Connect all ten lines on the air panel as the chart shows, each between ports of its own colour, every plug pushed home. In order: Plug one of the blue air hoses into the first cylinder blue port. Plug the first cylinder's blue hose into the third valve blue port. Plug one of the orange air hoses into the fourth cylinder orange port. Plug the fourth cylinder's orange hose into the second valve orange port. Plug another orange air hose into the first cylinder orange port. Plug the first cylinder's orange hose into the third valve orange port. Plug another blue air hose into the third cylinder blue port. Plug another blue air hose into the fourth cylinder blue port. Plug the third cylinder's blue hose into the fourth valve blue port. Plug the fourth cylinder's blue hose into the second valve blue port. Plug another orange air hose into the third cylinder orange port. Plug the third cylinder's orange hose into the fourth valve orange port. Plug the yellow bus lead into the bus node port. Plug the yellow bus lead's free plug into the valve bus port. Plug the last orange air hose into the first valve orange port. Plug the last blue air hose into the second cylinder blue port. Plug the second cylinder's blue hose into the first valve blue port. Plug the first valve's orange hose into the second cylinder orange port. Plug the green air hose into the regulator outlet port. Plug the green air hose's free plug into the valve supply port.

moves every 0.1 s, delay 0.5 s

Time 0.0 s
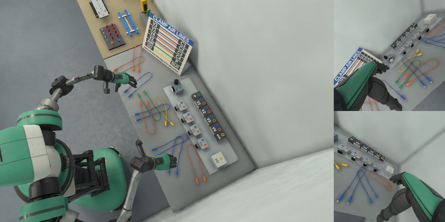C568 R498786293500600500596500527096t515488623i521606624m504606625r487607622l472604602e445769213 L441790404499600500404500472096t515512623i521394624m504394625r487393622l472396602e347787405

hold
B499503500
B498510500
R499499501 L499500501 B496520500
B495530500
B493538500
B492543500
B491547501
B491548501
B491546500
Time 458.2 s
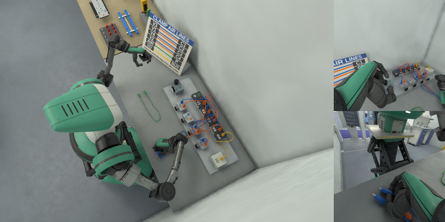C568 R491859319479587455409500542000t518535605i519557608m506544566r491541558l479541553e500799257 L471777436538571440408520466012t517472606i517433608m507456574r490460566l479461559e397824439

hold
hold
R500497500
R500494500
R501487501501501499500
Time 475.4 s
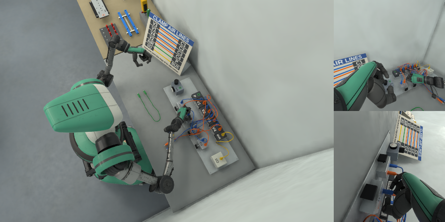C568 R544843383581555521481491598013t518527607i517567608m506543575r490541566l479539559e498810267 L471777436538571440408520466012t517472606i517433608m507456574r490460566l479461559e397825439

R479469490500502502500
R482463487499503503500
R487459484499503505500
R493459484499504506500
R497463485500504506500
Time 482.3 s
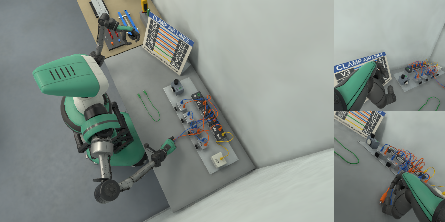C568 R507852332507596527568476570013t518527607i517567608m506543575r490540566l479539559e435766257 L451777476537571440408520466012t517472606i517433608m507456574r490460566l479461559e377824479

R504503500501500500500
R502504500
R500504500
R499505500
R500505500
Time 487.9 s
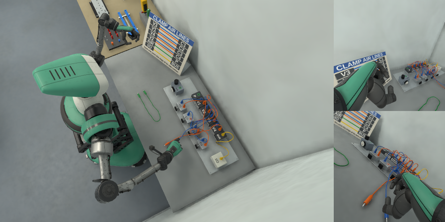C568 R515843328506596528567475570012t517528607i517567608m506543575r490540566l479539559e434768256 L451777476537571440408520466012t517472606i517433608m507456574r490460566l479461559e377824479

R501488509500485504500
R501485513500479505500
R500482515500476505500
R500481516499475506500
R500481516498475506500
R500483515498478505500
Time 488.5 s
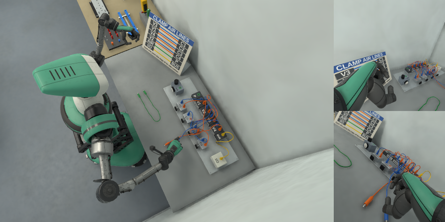C568 R515842329503596528562477575012t517528607i517567608m506543575r490540566l479539559e435769257 L451777476538571440408520466012t517472606i517433608m507456574r490460566l479461559e377824479

R499486512499482504500
R499491508499487503500
R500494505499492502500
R500497503
R500499501500499501500
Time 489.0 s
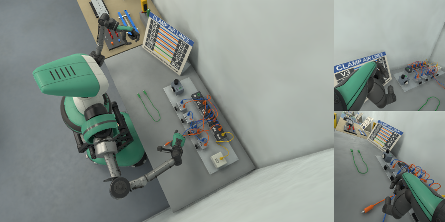C568 R514833337482596523528482594012t517528607i517567608m506543575r490540566l479539559e449772261 L451777476538571440408520466012t517472606i517433608m507456574r490460566l479461559e377824479

hold
hold
hold
hold
B500496496
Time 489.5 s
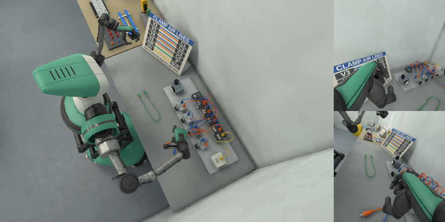C568 R514828341474595517509485598012t517528607i517567608m506543575r490540566l479539559e458772265 L451777476537571440408520466012t517472606i517433608m507456574r490460566l479461559e377824479

B501485484
B502471469
B503459458
B503455455
B503459458
B502470468
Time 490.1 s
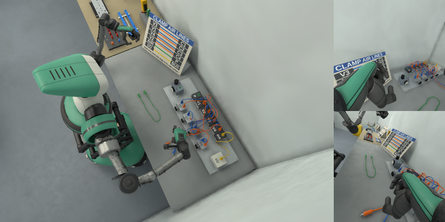C568 R513828339473595517510485598012t517528607i517567608m506543575r490540566l479539559e458772265 L452778475537570439408520467012t517472606i517433608m507456574r490460566l479461559e378824478

B501485484
hold
hold
hold
hold
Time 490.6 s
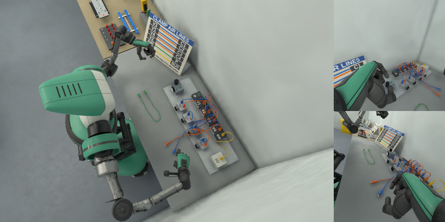C568 R517829301476595522524484596012t517528607i517567608m506543575r490540566l479539559e452772239 L477777444528571435404520481012t517472606i517433608m507456574r490460566l479461559e401824461

hold
hold
hold
R500500503500497501500
R500502505499493501500
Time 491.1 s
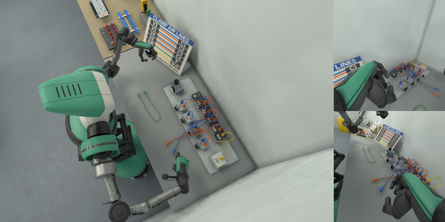C568 R516828299476595521525485596012t517528607i517567608m506543575r490540566l479539559e450772234 L478778443527571434404520482012t517472606i517433608m507456574r490460566l479461559e405824458

R501504510499487503500
R502505516498481504500
R502505521497475505500
R502506524496472505500
R501507525495471505500
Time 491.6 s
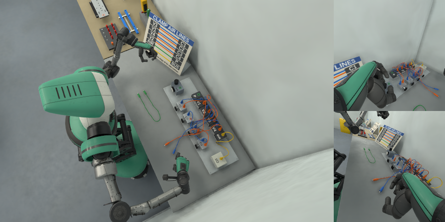C568 R516829299475595521523485596012t517528607i517567608m506543575r490540566l479539559e450773234 L478777442527571435404520482012t517472606i517433608m507456574r490460566l479461559e406824458

R501510523494470505500
R500513521494470504500e539504543
R500516520494470503500
R500517519494471502500
R499519519493472502500
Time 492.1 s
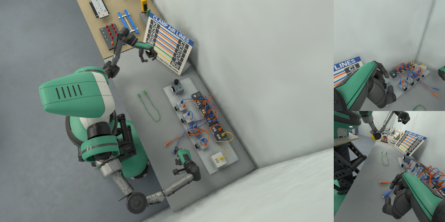C568 R517832308463593503484490598012t517528607i517567608m506543575r490540566l479539559e468775244 L478777442527571435404520482012t517472606i517433608m507456574r490460566l479461559e406824458

R499522516494476502500
R499524512496481501500
R499525507498489500500
R499523503499494500500e503507515
R499518500499498500500
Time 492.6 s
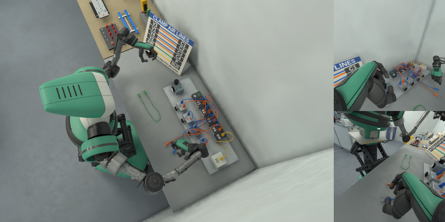C568 R517839318463589473436497577012t517528607i517567608m506543575r490540566l479539559e487779266 L478777442527571435404520482012t517472606i517433608m507456574r490460566l479461559e406824458

R500510500
R500505500
hold
hold
hold
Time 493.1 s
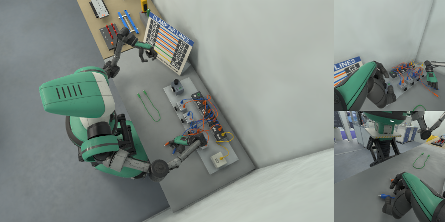C568 R517852322470586460419499559012t517528607i517567608m506543575r490540566l479539559e492784282 L478777442527571435404520482012t517472606i517433608m507456574r490460566l479461559e406824458

hold
hold
R500500499
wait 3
R499500499500501499500
R499501499500503499500
R498502499500505500500
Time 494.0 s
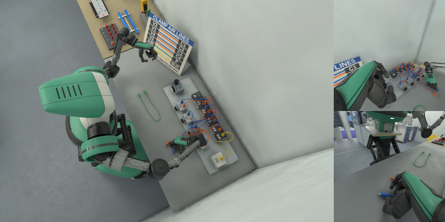C568 R517854322470586459419500559012t517528607i517567608m506543575r490540566l479539559e492785283 L478777442527571435404520482012t517472606i517433608m507456574r490460566l479461559e406824458

R497503498500506500500
R498504499501505500500
R499505500
R500505500500501500500
R500505500
R500505500
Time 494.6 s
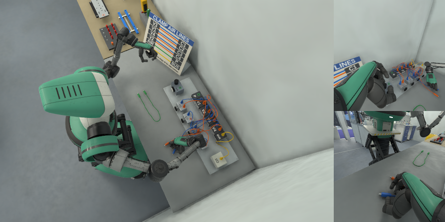C568 R517854321469587460422500562012t517528607i517567608m506543575r490540566l479539559e492785282 L478777442527571435404520482012t517472606i517433608m507456574r490460566l479461559e406824458

R500506500
R500506500
R500506500
R500505500
R500499499
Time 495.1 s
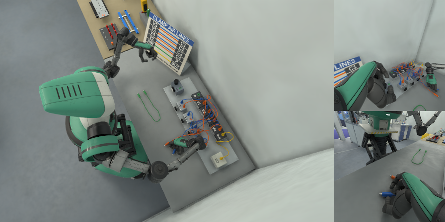C568 R516857321467587462425500566012t517528607i517567608m506543575r490540566l479539559e491787281 L478777442527571435404520482012t517472606i517433608m507456574r490460566l479461559e406824458

Rl500499501
hold
hold
R499500500
hold
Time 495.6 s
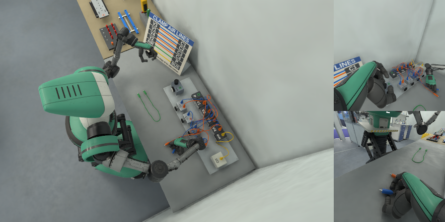C568 R516859321468587463425500566012t518527606i517567607m506543575r490540566l479539559e491788282 L478777442527571435404520482012t517472606i517433608m507456574r490460566l479461559e406824458

hold
Rt500504500i500496500
Rt500505500i500495500
hold
Ri501495500
